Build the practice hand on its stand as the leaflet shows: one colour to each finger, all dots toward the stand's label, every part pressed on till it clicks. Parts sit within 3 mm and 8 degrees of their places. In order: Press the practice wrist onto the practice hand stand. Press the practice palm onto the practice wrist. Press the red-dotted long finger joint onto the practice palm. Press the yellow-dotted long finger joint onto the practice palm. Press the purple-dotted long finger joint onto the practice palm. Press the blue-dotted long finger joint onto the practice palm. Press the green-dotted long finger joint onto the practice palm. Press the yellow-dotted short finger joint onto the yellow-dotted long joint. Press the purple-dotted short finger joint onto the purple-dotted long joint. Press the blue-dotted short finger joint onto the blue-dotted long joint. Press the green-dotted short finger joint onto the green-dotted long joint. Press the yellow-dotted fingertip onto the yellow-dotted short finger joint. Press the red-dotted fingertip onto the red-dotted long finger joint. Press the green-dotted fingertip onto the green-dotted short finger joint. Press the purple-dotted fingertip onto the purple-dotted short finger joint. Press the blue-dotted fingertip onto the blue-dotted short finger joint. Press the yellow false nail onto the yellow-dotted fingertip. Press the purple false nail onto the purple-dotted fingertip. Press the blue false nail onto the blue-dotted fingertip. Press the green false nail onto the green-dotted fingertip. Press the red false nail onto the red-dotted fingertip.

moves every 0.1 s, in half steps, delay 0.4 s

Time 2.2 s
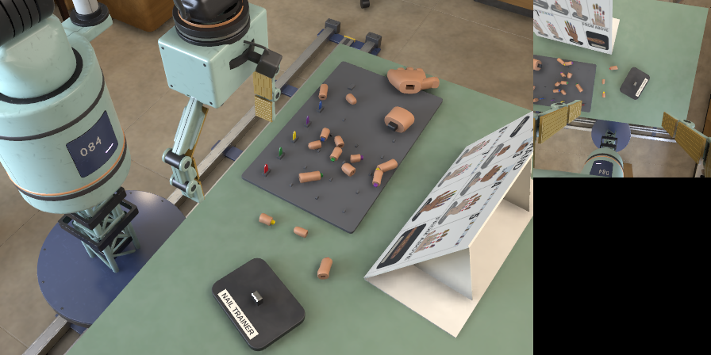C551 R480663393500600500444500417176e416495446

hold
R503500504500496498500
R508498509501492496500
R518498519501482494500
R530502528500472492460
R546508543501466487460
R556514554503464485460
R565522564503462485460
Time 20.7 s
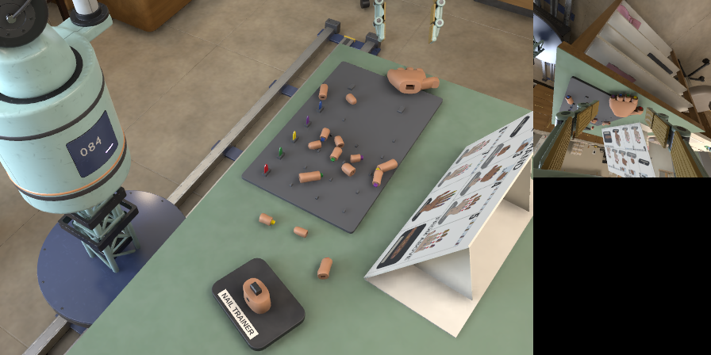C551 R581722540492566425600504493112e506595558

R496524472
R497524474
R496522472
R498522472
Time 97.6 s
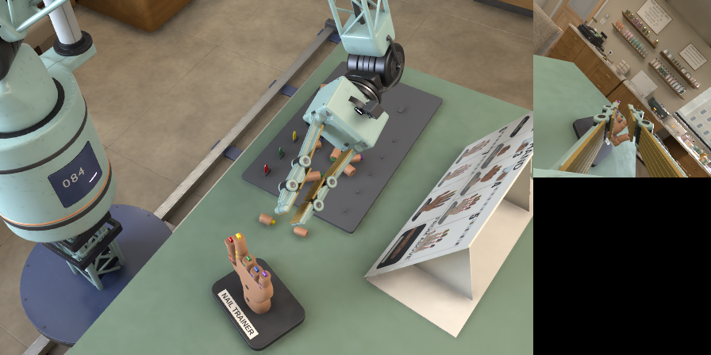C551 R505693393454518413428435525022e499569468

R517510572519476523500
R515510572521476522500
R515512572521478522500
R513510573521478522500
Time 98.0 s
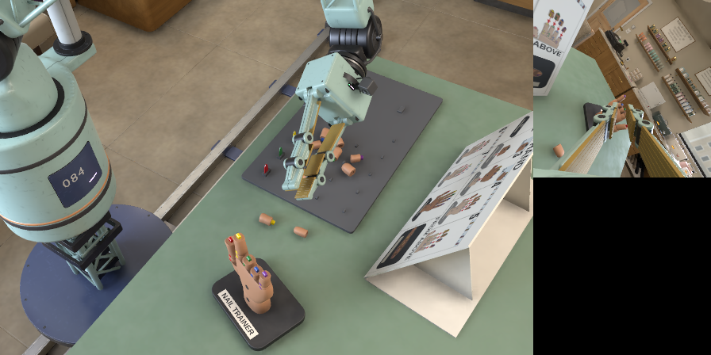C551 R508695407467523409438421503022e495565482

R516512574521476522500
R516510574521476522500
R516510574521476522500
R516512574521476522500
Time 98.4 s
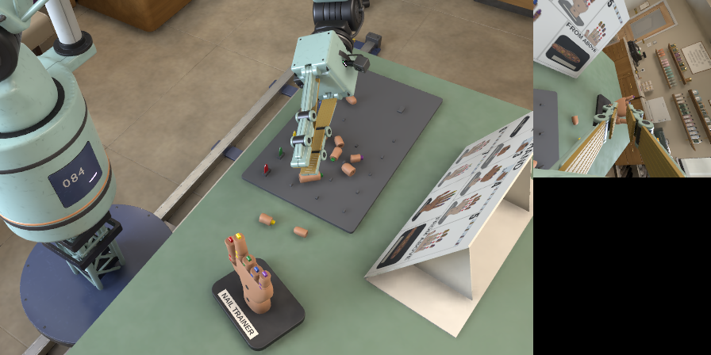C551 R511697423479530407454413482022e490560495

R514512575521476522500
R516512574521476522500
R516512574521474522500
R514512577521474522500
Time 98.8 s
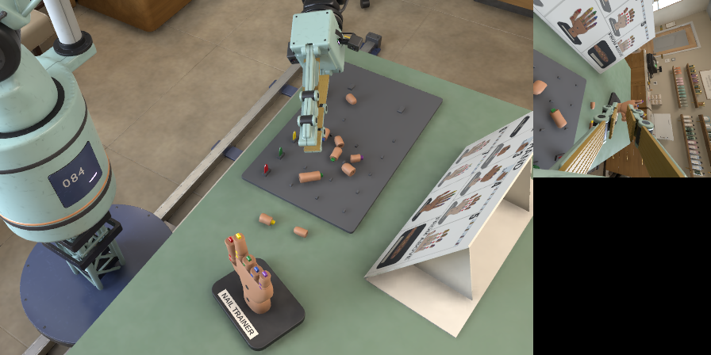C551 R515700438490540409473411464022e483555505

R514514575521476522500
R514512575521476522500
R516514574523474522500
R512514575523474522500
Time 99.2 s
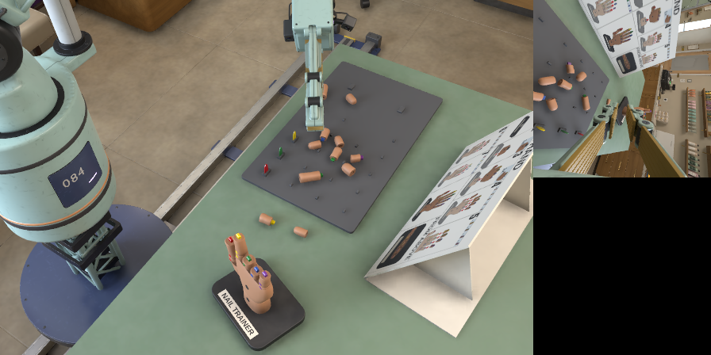C551 R517702454499550414497414450022e476550512

R513514573523474520500
R513514573523474520500
R511514571523474522500
R511516571523474522500
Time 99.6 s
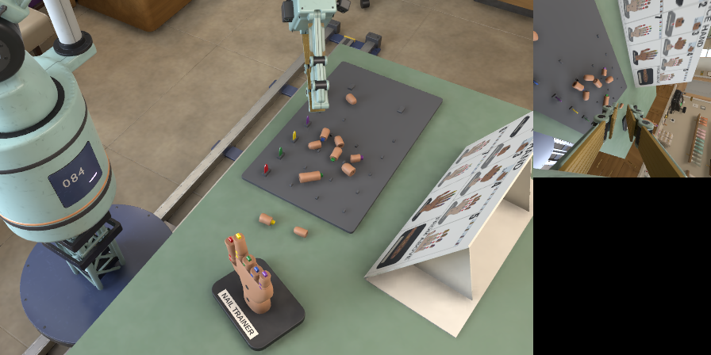C551 R520705470505561421520422441022e470545517

R512516569523474520500
R512514567523472520500
R510514565523472520500
R507516564525472519500
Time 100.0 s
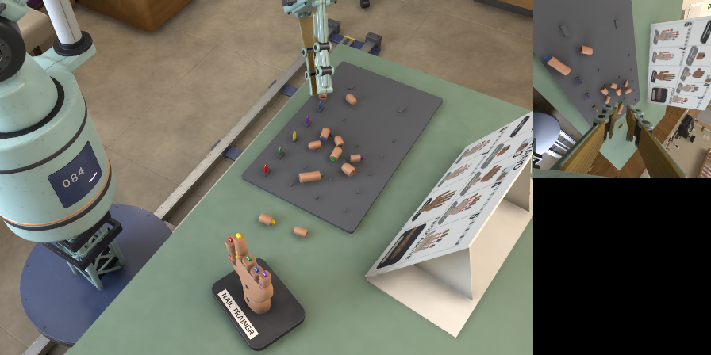C551 R522708485509572431544435437022e465542519

R507518562524472517500
R508516558524472517500
R508516556522470518500
R507516552522470516500
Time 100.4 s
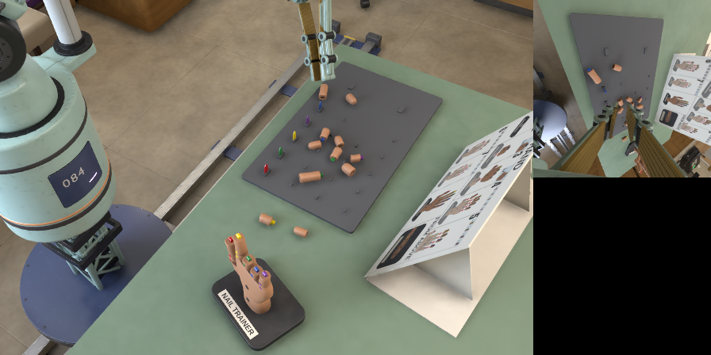C551 R524711500510582444564451441022e462540520

R504516548523470513500
R503514542523470513500
R503514532523468513500
R503516526521468512500
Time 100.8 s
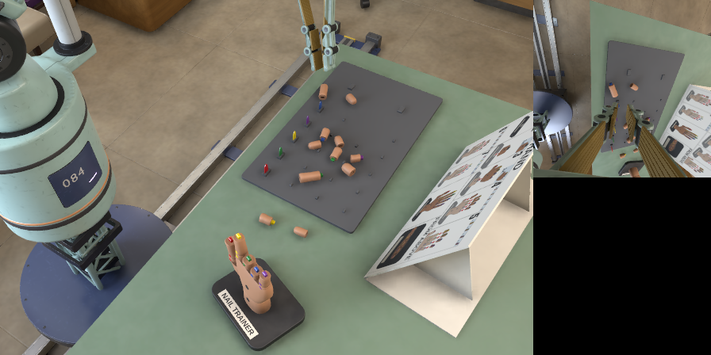C551 R526715512509590457581468451022e462539519

R505526513518472508500
R506538507516478507500
R504536499511488504500
R504522497506494501500
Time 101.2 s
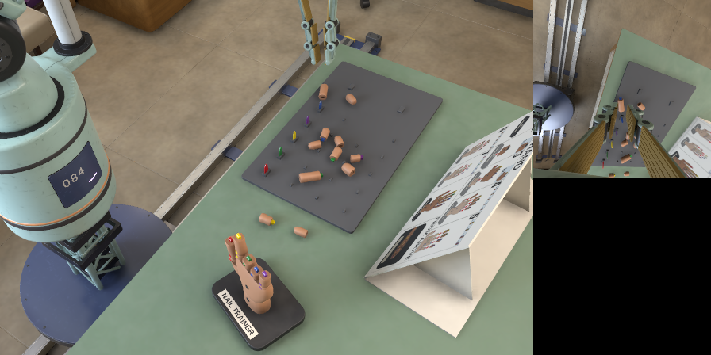C551 R526718520509596472593482468022e462538516

R500510498
R500506498
R500504498
hold
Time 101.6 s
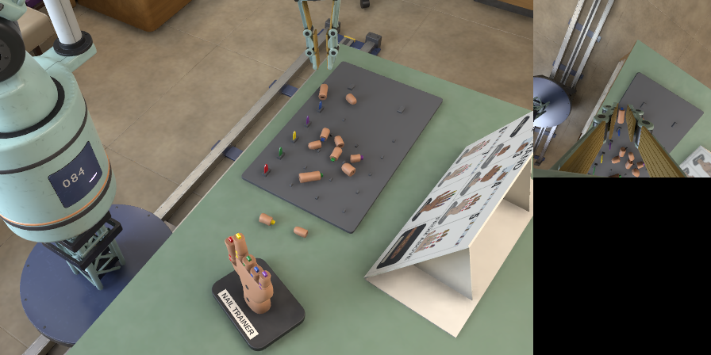C551 R527724522508598481597488479022e466540514

hold
hold
R502510498499502496500
R502520498498502492500
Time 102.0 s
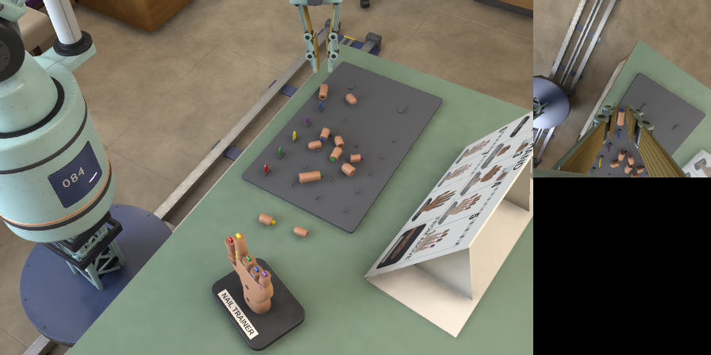C551 R527725521508598482597488480022e466540513

R501526496
R501524496499500496500
R503524495
R504524497
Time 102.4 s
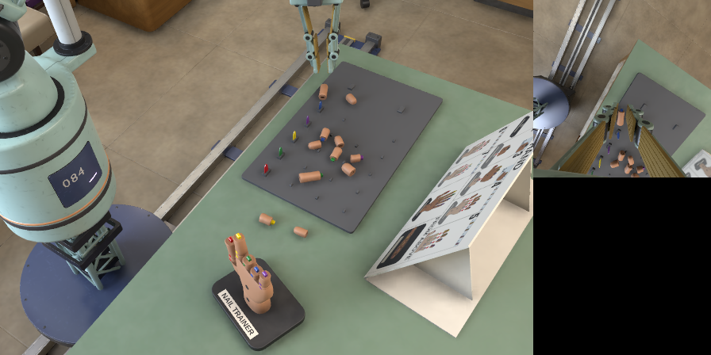C551 R527727521510598481597487479022e467541514

R503520495
R502514498
R500508498
R500504500
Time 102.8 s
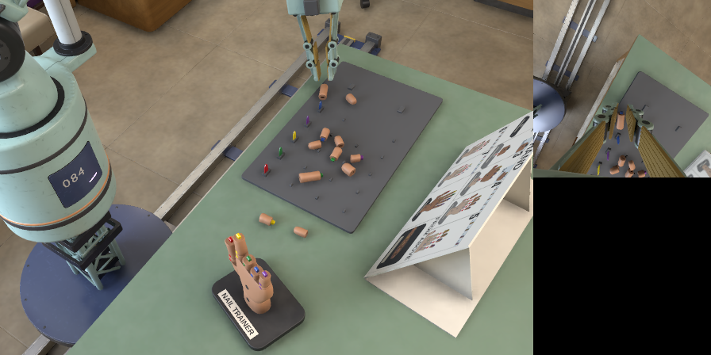C551 R528732520512597481597484479022e470545515

R502502500
hold
hold
R500500500500500500478
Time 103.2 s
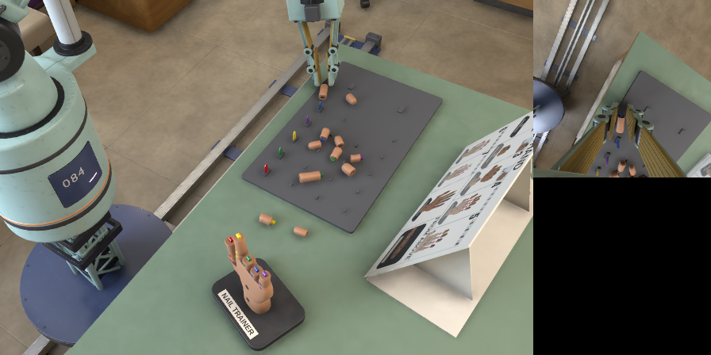C551 R528735520512597481597484479022e471546516

hold
hold
hold
hold
hold
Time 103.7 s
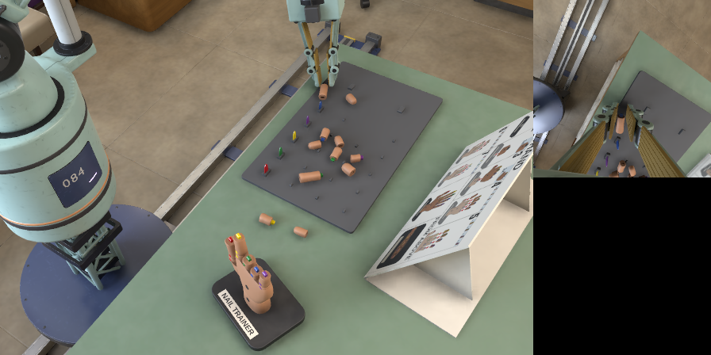C551 R528735520512597481597484479018e471546516

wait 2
R500492500
R500484498500502500500
R499470496495508497500
R498464492491516496500
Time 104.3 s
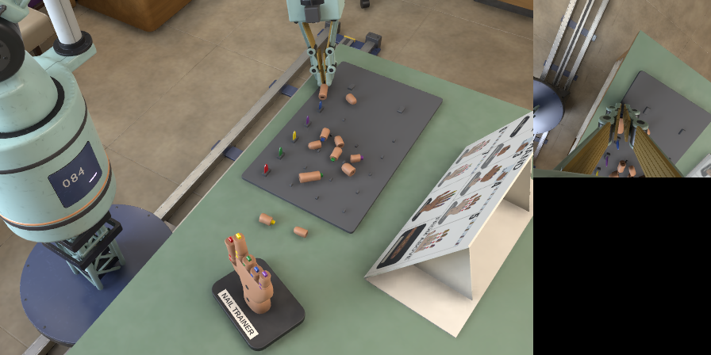C551 R528735520512597481597484479006e471546516

R497460486486524493500
R499460478482528492500
R500462471479532488500
R501464465477532487500
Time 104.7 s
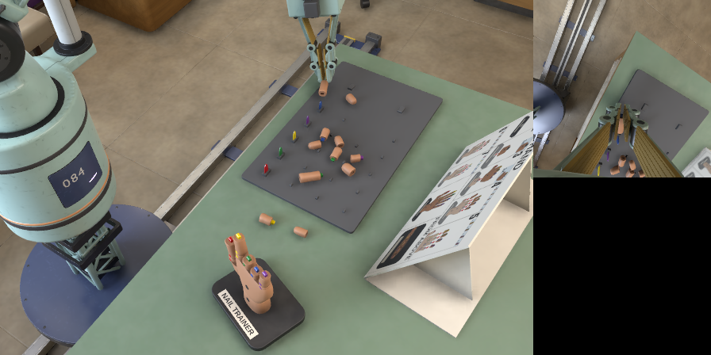C551 R528730519513597478595482474006e468543515

R500468459476532485500
R499468455476530485500
R496470450476530483500
R495472446475530481500
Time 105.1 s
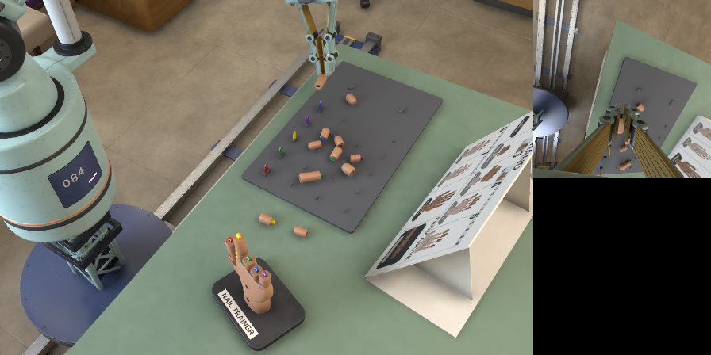C551 R528722513514592464586471457006e464541518

R494472444475528481500
R494474442475528481500
R492474440475528481500
R491476439477528478500
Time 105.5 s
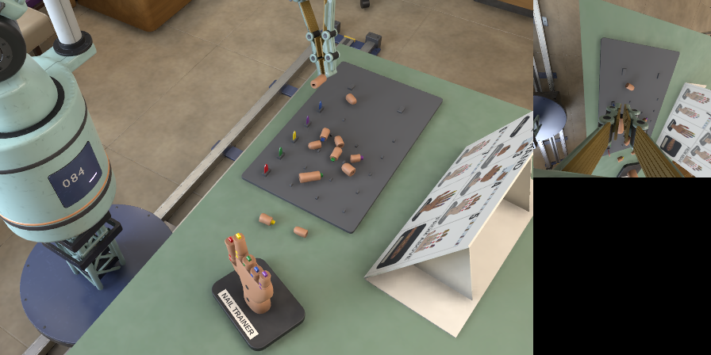C551 R527715503515585449570455445006e463541520

R489474437477526478500
R488476435477526476500
R488476433477526476500
R488478433477526476500
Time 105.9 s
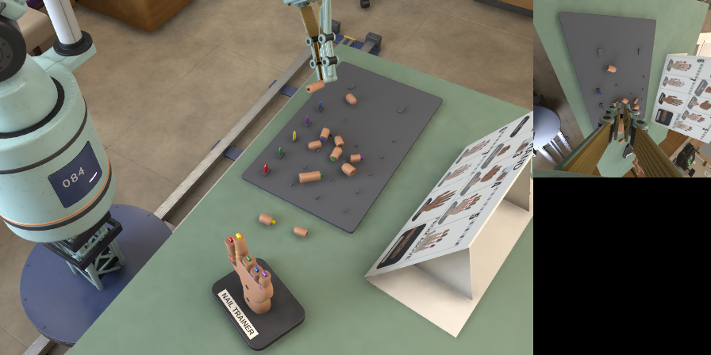C551 R526710491515575435551438440006e464542521

R486478431477526476500
R485478430475526477500
R485478428477526476500
R487478427477526476500
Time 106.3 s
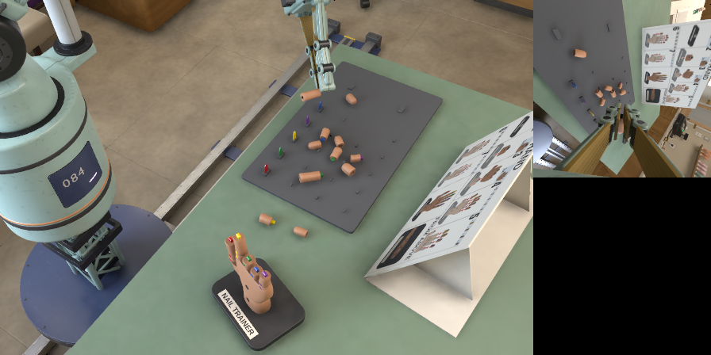C551 R523704478513563423528424442006e467544520

R485478428477524476500
R484480426477524476500
R482480426477524476500
R484480426477526476500
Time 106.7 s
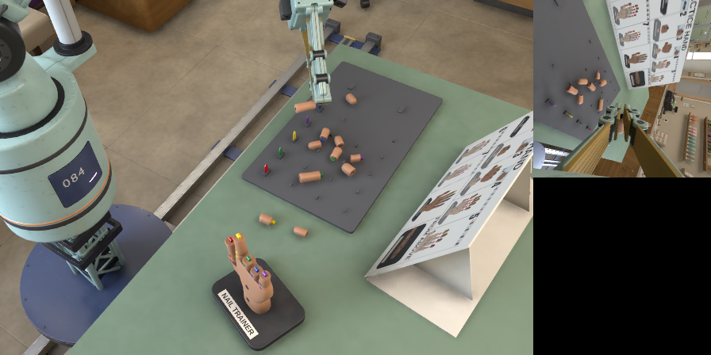C551 R520700463508550414504413450006e473548518

R482480426477526476500
R482480426477524476500
R482482426479524476500
R482482426479524476500
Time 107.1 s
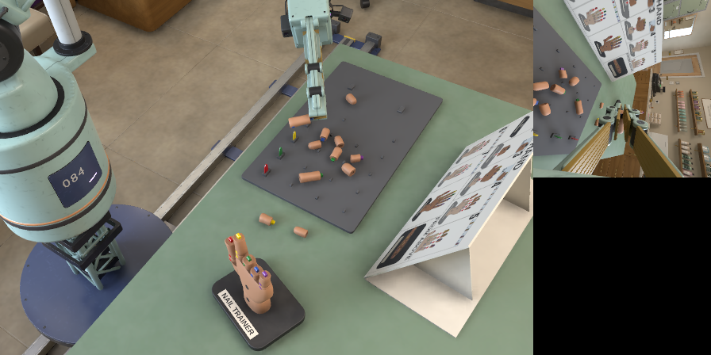C551 R517695448499537407481409464006e480553512

R483482428479524476500
R483482428477522476500
R483482428477522476500
R483482428479522476500
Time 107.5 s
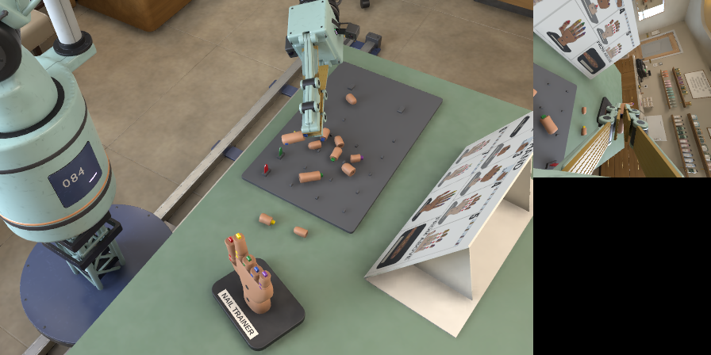C551 R514691433487525404460410482006e487559503

R483482430481524475500
R484484432481522475500
R484486434479522476500
R480484435479522476500
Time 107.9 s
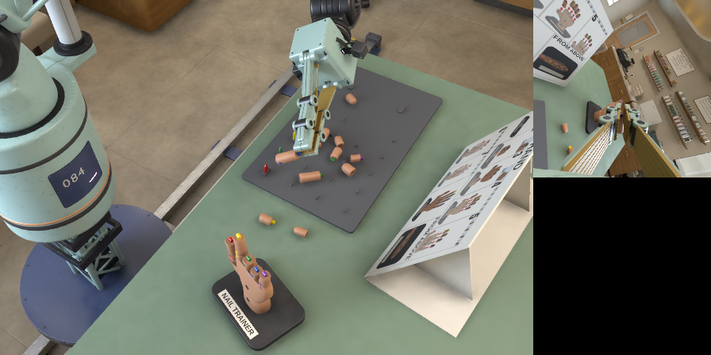C551 R510687418474515404443418503006e493563491

R480486435479522476500
R478488435481522475500
R479490437481524477500
R477492439481524477500
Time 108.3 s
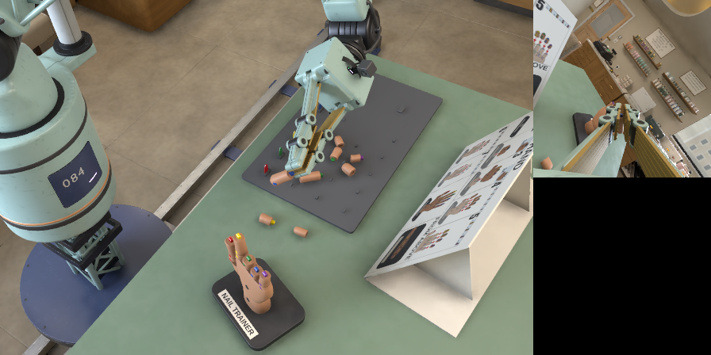C551 R507684404460508409431432524006e497567478

R477494441481522477500
R476496444481522475500
R475498448481522475500
R476500452483524477500
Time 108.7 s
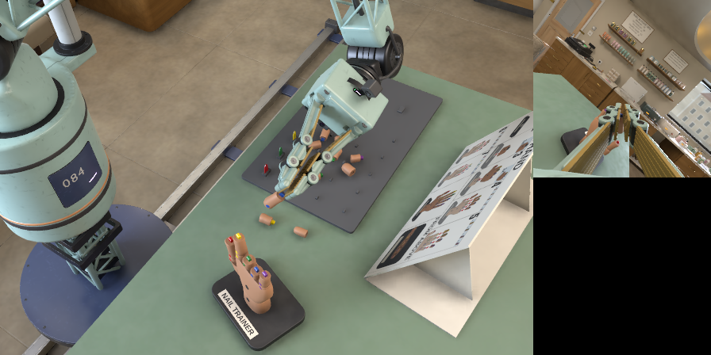C551 R502682390445505416427449545006e499570463

R476502456483524477500
R479506459481524477500
R481508467481522477500
R482512475483522477500
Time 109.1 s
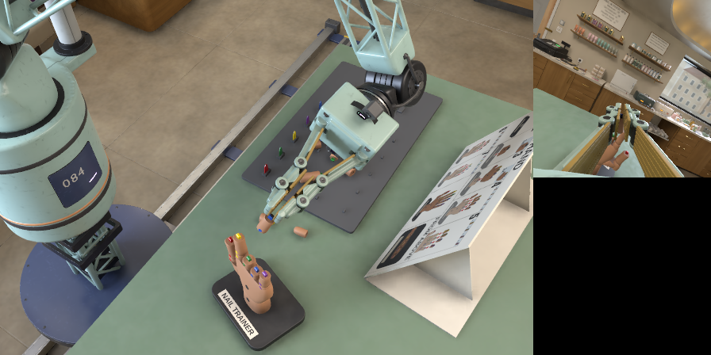C551 R497681379433506426429469563006e499572449

R484522483485520479500
R489534488488516484500
R494534493492510491500
R499526496
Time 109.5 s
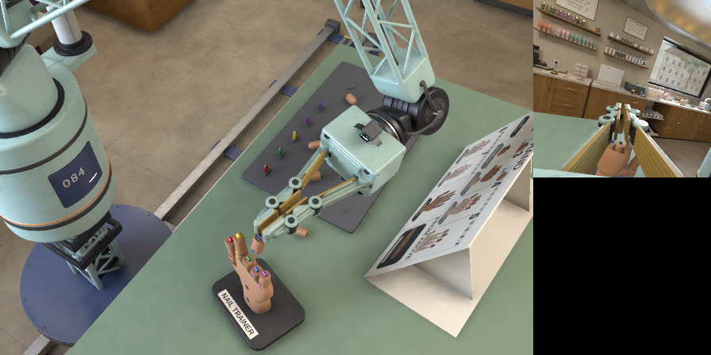C551 R493683372422509438437490577006e499574438

R500514500500500498500
R500506500
R500502500
R500502500
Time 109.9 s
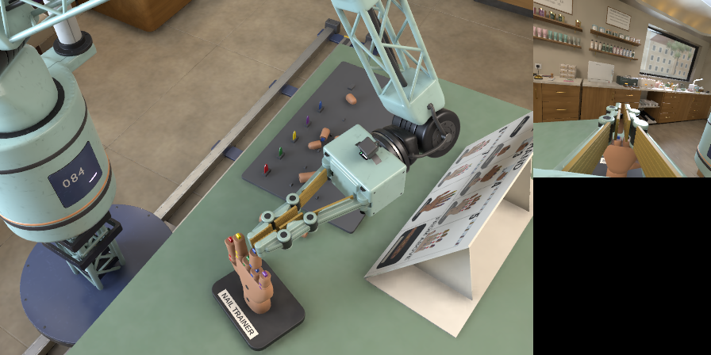C551 R492689370418512445444499583006e500579433

hold
hold
hold
R500500502500500498500
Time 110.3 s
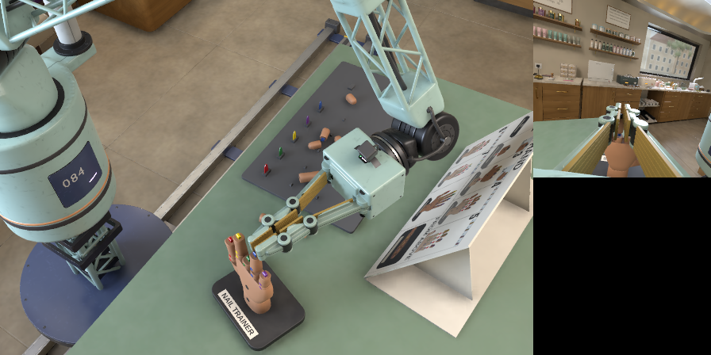C551 R492690370418512444444500583006e501579433

R498500502
R498500502502500498500
R498502500
R500504500
R500510500
R500512500
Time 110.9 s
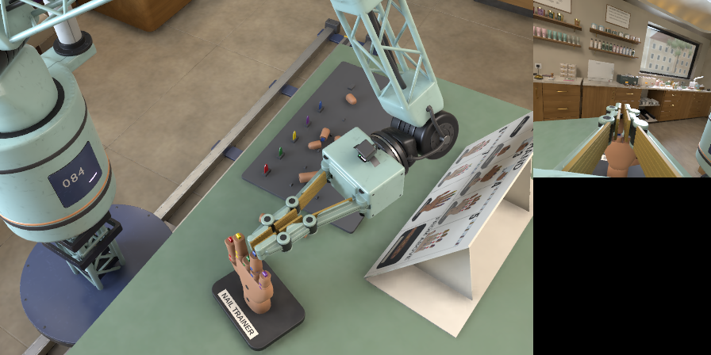C551 R491690371418513444444500583006e500579433

R500512500
R500514500500500500500
R498518498
R498518498
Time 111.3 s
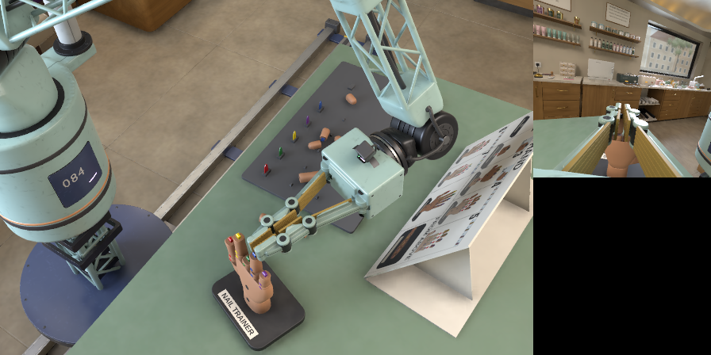C551 R491691371418513444444500583006e501580433

R498516498
R500500500502500500500
R500500500502500498500
hold
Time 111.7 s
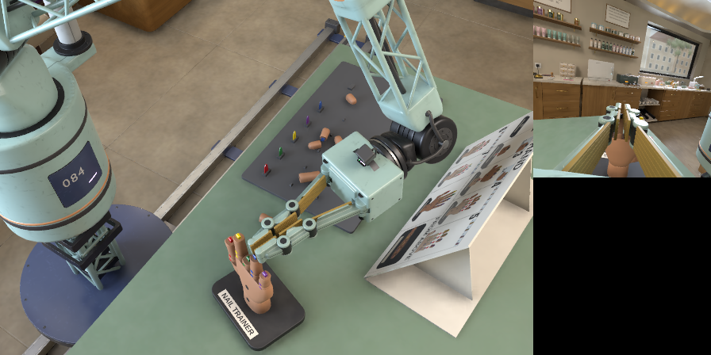C551 R491693371418512444444501583006e502582433

hold
hold
hold
R500500500502500500513
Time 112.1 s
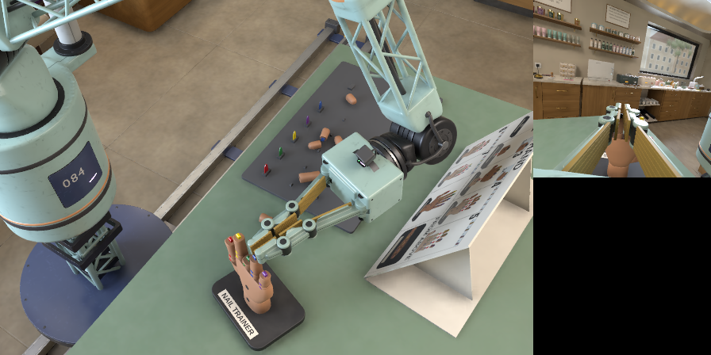C551 R491693371418513444444501583006e501581433

hold
hold
hold
hold
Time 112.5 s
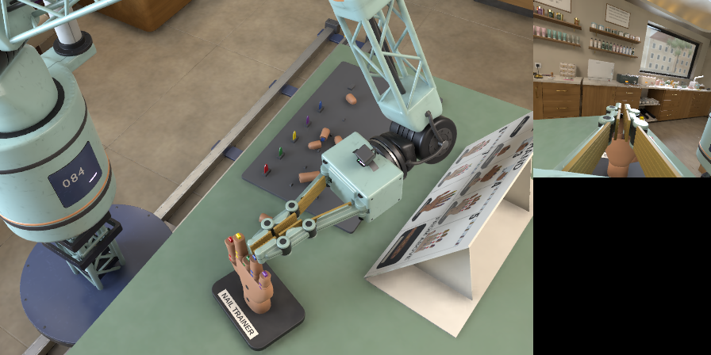C551 R491693371418513444444500583007e501581433

hold
R500492500
R500482500
R500468502502498500500
R503462504504494501500
R504468507509488506500
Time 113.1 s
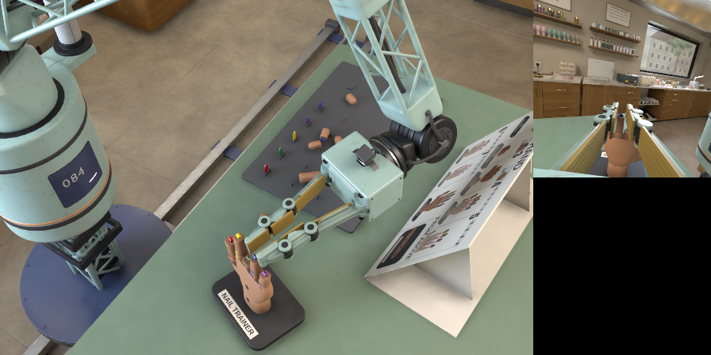C551 R491693371418513444444500583020e501580433

R506480511516480509500
R508490519521474512500
R509496525523472513500
R512502528523472513500
